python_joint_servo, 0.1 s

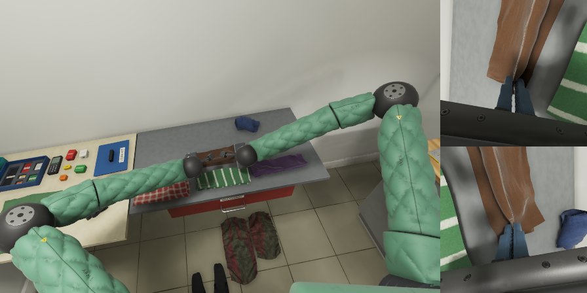R joints 113 30 -125 116 -127 62 17, 795 -62 784, 64 -1 -76, 76 -10 64, 3. L joints 112 41 -124 117 -128 53 0, 812 142 784, 63 -9 -77, -77 2 -64, 7. Torso joints 461. Base. Camera 145 148 1645, 64 -13 -75, -28 -96 -7
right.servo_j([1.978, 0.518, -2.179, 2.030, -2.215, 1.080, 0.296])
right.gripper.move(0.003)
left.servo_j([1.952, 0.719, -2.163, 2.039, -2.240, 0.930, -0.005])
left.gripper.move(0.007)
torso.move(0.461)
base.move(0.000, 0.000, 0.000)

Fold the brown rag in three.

right.servo_j([1.980, 0.513, -2.178, 2.040, -2.218, 1.100, 0.311])
right.gripper.move(0.001)
left.servo_j([1.954, 0.724, -2.164, 2.046, -2.244, 0.929, -0.011])
left.gripper.move(0.004)
